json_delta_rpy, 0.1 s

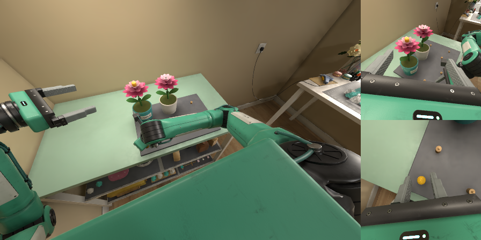R 449 18 868, 42 23 -88, 47 -88 0, 38. L 499 140 1149, 45 -84 -29, -89 -43 -14, 110. Camera 123 -29 1399, 56 -25 -79, -40 -92 0

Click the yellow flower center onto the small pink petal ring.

{"right": {"position": {"x": 0.4, "y": 1.0, "z": -8.0}, "grip": 0.28}}
